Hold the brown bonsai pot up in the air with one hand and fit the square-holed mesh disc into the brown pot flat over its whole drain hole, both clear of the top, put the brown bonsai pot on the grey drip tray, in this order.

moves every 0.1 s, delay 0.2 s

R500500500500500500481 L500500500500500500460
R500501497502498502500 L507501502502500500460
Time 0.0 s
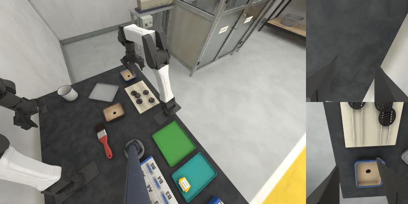C559 R471633386502600497420500440075 L353635295502600497420500439075

R500504492504494506500 L517502505505501501460
R500506484506490509500 L531503508508502502482
R499507478507487512500 L543504513511502503500
R498507474508486513500 L551504516512502503500
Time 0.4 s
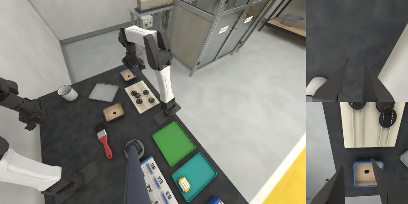C559 R471635384497600500423498436056 L357636296502600501420502440032

R499508473509486513500 L552504516512502503500
R500509473509486513500 L551504515512502503500
R501509472508486512500 L552504515511502502500
R501509473508486512500 L553504515511502502500
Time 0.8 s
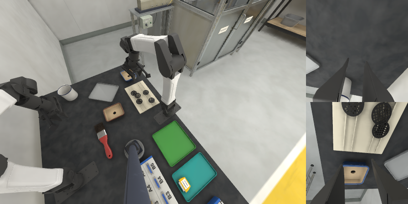C559 R470638373477597511439494421056 L379638303497598520417509444032

R500510473508486513500 L553504516511502503500
R500511473508486513500 L551506515512501503500
R499511473508486512500 L551508515512501503500
R499511475508487512500 L547510513511502503500
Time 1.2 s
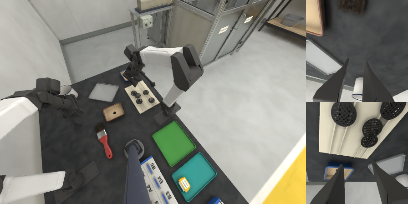C559 R470642364460590515453494412056 L397640309496594533416514448032

R499511478508488511500 L541511512510502503500
R500510483507489510500 L533510510509501503500
R499508487506490509500 L525507507508501502500
R500505492504493506500 L515504505506501501500
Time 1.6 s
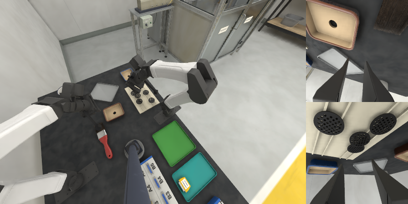C559 R469646355444581517470499405056 L415644314494588547414519453032

L507502502
R500501498
hold
hold
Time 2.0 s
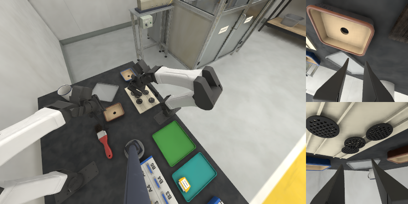C559 R469647352437576516477501403056 L420645315494585553413521455032

R501506499499500500500 L498506500499499500500
R501515500497502498500 L496516500498499499500
R501521499495503497500 L497524500497499498500
R501523500494504497500 L496526499497498497500
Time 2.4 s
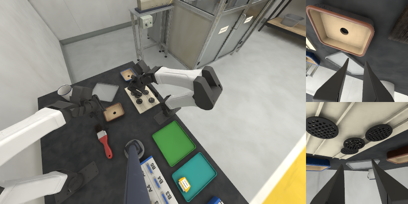C559 R469650352438577515476500403056 L420647316494585552413521455032

R501519500496503498500 L498522499
R500514500498502499500 L499516499499499499500
R500508500 L500510500
hold
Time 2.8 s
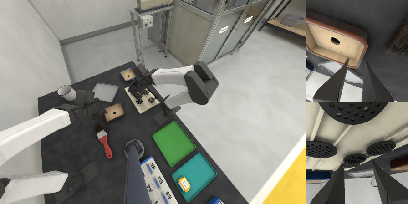C559 R469657352441580513473496404056 L419655315495587549415522452032

hold
R501502499500500500485 L500502499499500500468
hold
hold
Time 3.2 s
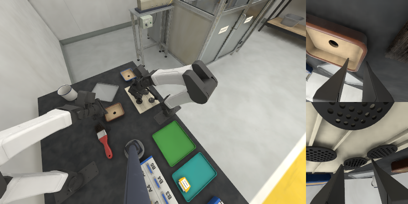C559 R469657352441579513473496404056 L419656316495587549415522453031

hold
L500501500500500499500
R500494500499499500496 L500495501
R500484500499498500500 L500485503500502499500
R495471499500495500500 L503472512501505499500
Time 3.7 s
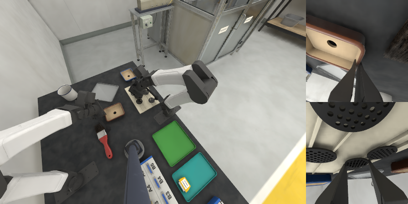C559 R470657352441580513473495404044 L419656315495587549415522452005

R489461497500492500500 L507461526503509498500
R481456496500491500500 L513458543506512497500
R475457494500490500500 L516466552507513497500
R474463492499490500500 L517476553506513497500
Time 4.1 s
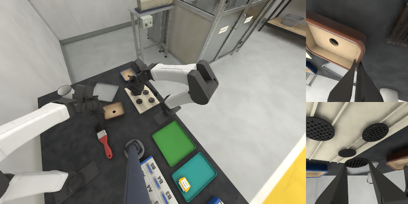C559 R466644351440580507481495402044 L421646321501588547410521462010

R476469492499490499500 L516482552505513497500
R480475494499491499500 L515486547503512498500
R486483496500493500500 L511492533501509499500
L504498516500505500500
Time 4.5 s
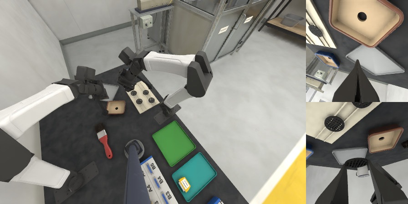C559 R458632349441580500493494400044 L427639338511585552406526478000

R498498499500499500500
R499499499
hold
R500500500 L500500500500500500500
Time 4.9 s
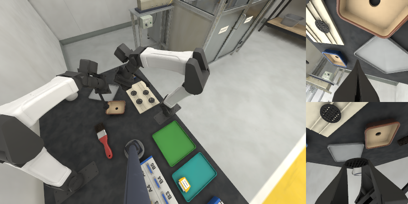C559 R455629348441580497497494400044 L429637345514584552405526484000

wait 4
L495506489499502500532
L490512477499505500500
L486516467498506500500
L485516467499506500500
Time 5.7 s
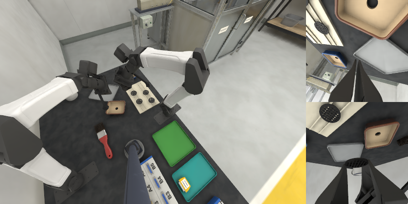C559 R455629348441580497497494400044 L428639342515585551405526485016

L487521471499506500500
L490527476500506500500
L494530485500504500500
L498526492500502500500
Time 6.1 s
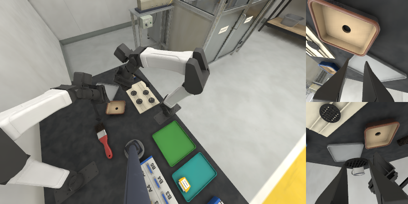C559 R455629348441580497497494400044 L422647330519586547403525493032

L499518498
L498513500
hold
hold
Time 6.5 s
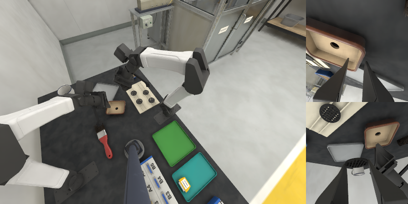C559 R455629348441580497497494400044 L421656328520586548403525495032

hold
L500503499499500499468
hold
L500503499
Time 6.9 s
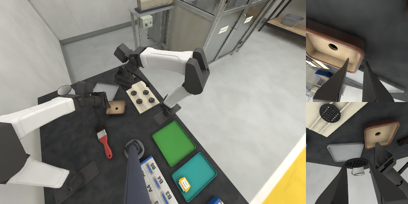C559 R455629348441580497497494400044 L421656328520586547403525495032

hold
L500500499
R497500498 L500490501500500500500
R494499497 L501477505
R490498495 L503462518502499499500
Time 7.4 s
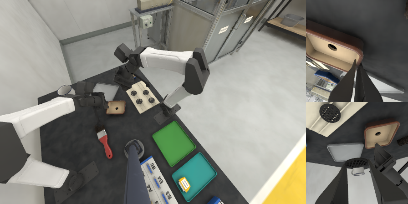C559 R455629348441580497497494400044 L421657328520586547403525495005

R487497495500499500500 L506451534
R486497494 L509453543507498498500
R487497495501499500500 L510463542
R490498495 L509475533504498498500
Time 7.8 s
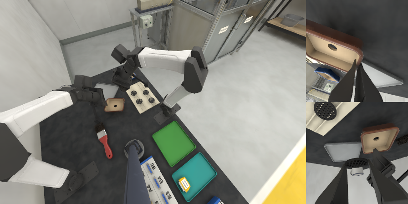C559 R452629346441581496498494400044 L421648331519588544403524493005

R492498497 L507482525504499497500
R495498499500500500500 L505487515
L505489510
hold
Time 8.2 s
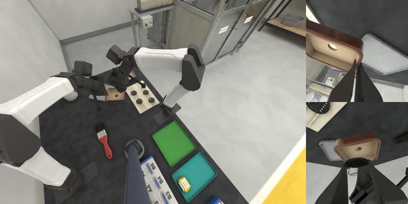C559 R449628344441581496499494400044 L423639342518586547403525492005

R499500500 L505489508504500498500
hold
hold
R492506499500500504500
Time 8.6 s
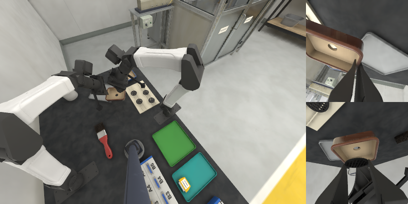C559 R448628344441581496499494400044 L424639343518586547403525492005

R484513499500501508500
R481521498500501511500
R481522498500501511500
R485521498500501508500
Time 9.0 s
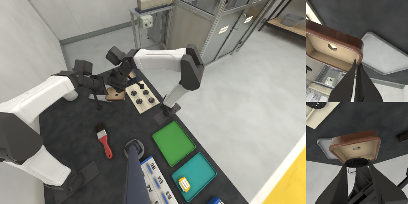C559 R445630344437578496498494400044 L424639343518586547403525491005

R489517498
R493515498
R497512499
hold
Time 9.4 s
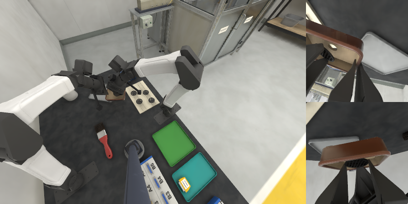C559 R439639344429570498498495400044 L424639343518586547403525491005

R500504499
hold
hold
R501503499499500499510
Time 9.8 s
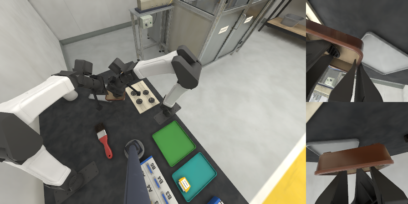C559 R438640344429570498498495400044 L423639343518586547403524491005

hold
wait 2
R502501499
R506494499
R513485499
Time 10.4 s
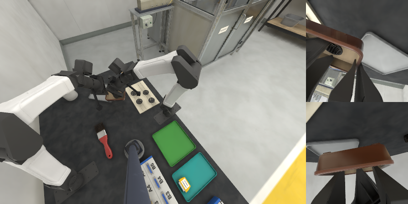C559 R438640344429570498498494400054 L423639343518586547403524491005

R525473499
R536468499
R547475499
R552487499
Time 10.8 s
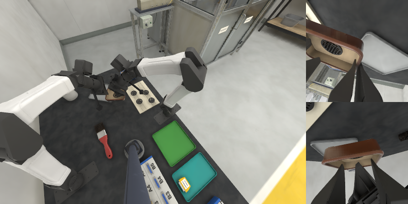C559 R447633343429571497498494400054 L423639343518586547403524491005

R549495498
R540499497
R524500497
R511501498
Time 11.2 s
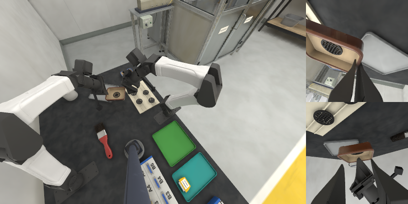C559 R465629343429570498498494400054 L424639343518586547403524491005

hold
hold
L496492514504503497500
L485494521505505497500
L473497529505507497500
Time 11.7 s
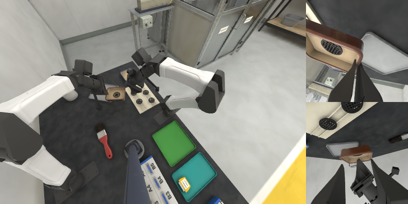C559 R467629343429571498498494400054 L423639343518586547403524491005

L464499533505508497500
L458501537506509497500
L458503535506509497500
L462505531505508497500
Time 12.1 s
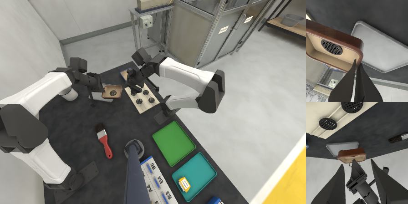C559 R467629343429571498498494400054 L412642352524586546404526501005

L467507527504508497500
L474508521504507498500
L481508517504506498500
L489509511503504498500
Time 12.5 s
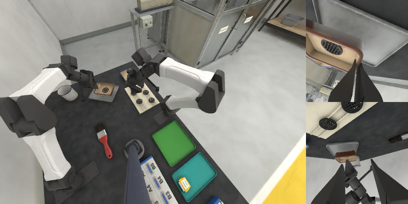C559 R467629343429571498498494400054 L398647362530585544405527511005

L497511508
L500510504502501498500
L502505504502500498500
L503500504
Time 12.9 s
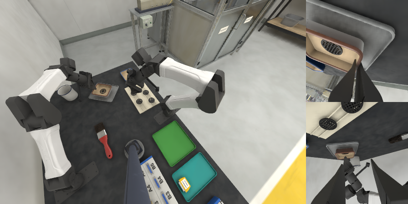C559 R467629343429571498498494400054 L392654365532585543405527516005

hold
hold
L501500501501500499527
L502500500500500500500
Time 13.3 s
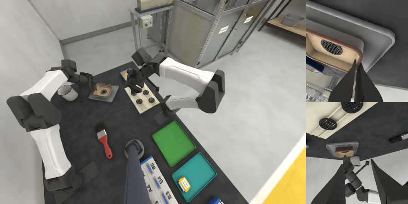C559 R467629343429571498498494400054 L392655365532584543405528516005

hold
L499497500
L498490498
L498482494
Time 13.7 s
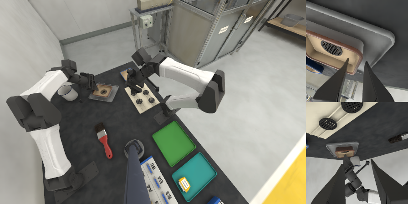C559 R467629343429571498498494400054 L392655365532585543405527516032

L497469488
L496459482
L500457474
L504462468
